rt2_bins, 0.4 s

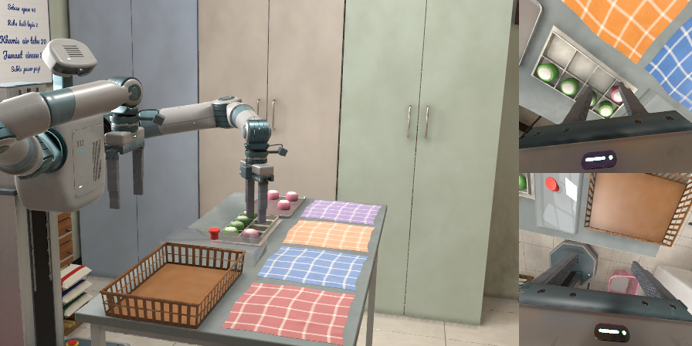R 403 -333 201, 0 0 -100, 0 -100 0, 128. L 651 37 65, 0 0 -100, 66 -75 1, 62. Base. Camera 1005 -1646 569, -20 96 -21, 98 20 2

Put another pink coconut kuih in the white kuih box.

0 128 128 128 128 128 128 0 135 192 130 128 128 128 132 128 128 128
